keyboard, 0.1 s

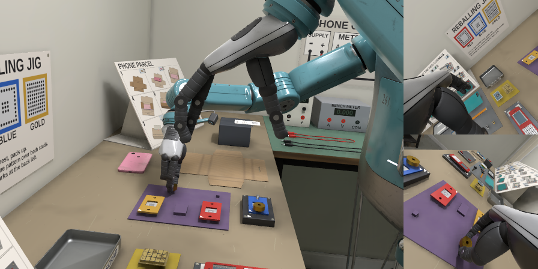R -46 349 810, 0 100 0, -21 0 -98, 9, tips 15 29 124, 16 63 126, 6 44 66. L 48 114 448, 8 100 0, 100 -8 -3, 96, tips 15 12 123, 21 -106 124, 4 -106 125. Base. Camera 374, 2 26 96, 100 -7 0

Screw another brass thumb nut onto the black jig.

R> d5 r11 s1 q2 x9
